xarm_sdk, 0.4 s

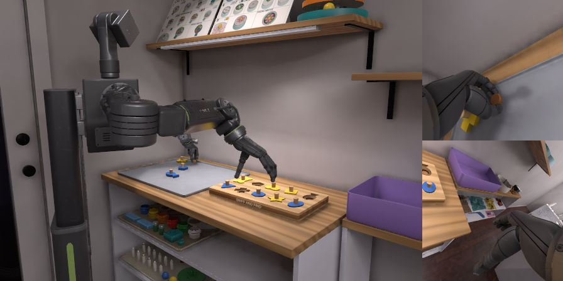R 402 -398 218, 0 1 -100, 85 -52 0, 81, tips 13 -10 103, 18 89 104, 3 90 105, -11 90 102, -24 88 86. L 522 602 29, 0 0 -100, -69 -73 0, 19, tips 13 -23 104, 20 -55 105, 5 -55 105, -8 -34 52, -17 -33 47. Base. Camera -11 -1197 480, 33 93 -18, 94 -34 -1
right.set_servo_cartesian([402.0, -398.4, 218.0, -179.8, -0.3, 58.6])
right.set_gripper_position(850)
right.move_thumb(12.6, -10.4, 103.3)
right.move_index(17.7, 89.0, 104.3)
right.move_middle(3.3, 89.6, 105.3)
right.move_ring(-10.5, 89.9, 102.2)
right.move_little(-23.7, 87.8, 85.8)
left.set_servo_cartesian([522.5, 602.2, 28.7, -179.8, 0.0, -43.5])
left.set_gripper_position(204)
left.move_thumb(12.7, -23.0, 103.8)
left.move_index(19.9, -55.0, 105.2)
left.move_middle(5.2, -54.8, 104.8)
left.move_ring(-8.3, -33.6, 52.2)
left.move_little(-17.4, -32.9, 47.2)
base.move(0.0, 0.0, 0.0)

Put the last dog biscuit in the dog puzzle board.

right.set_servo_cartesian([401.6, -398.5, 218.2, -179.9, -0.3, 58.6])
left.set_servo_cartesian([553.0, 526.2, 86.6, -179.7, 0.0, -48.8])
left.set_gripper_position(50)
left.move_thumb(13.5, -33.0, 101.2)
left.move_index(18.9, -49.2, 103.9)
left.move_middle(5.1, -49.1, 102.9)
left.move_ring(-8.2, -33.6, 49.0)
left.move_little(-17.3, -32.8, 44.2)
base.move(0.0, -0.1, 0.0)
